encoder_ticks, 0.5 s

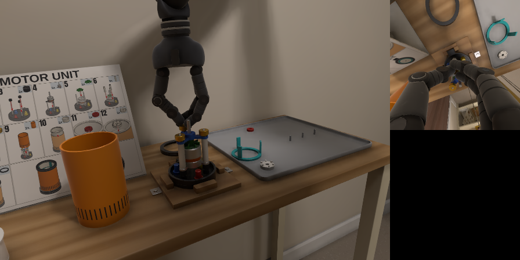R joints 91 28 -112 120 -71 -9 -40, 583 -68 145, 0 0 -100, -76 -65 1, 0, tips 0 -10 173, 15 -3 173, -15 12 177. Torso joints 903. Base. Camera 163 308 307, 68 -66 -32, -71 -70 -7
3086,2365,778,3413,1236,1942,1595,0,0,-10,173,15,-3,173,-15,12,177,903,0,0,2048

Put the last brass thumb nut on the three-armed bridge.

3086,2359,772,3408,1238,1941,1510,25,0,-27,178,15,19,178,-15,22,178,903,0,0,2048
